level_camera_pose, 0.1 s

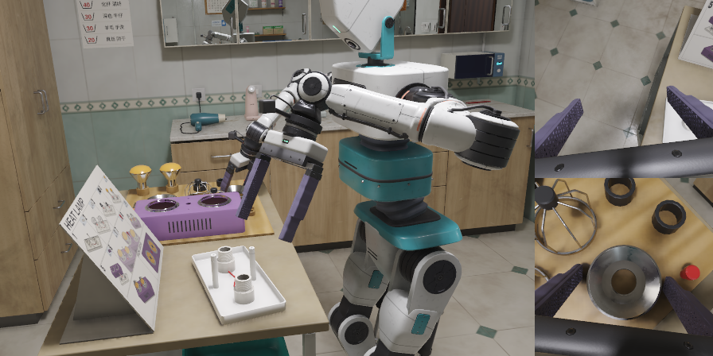R -144 597 1757, -37 88 29, 63 0 78, 123. L -20 356 854, -41 87 -29, -58 0 82, 128. Base. Camera 625, -1 30 95, 100 4 0
R464649689463588529563500578123 L495589464459587471442500582128 B500500500

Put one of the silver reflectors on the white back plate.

R464649689463588529563500578103
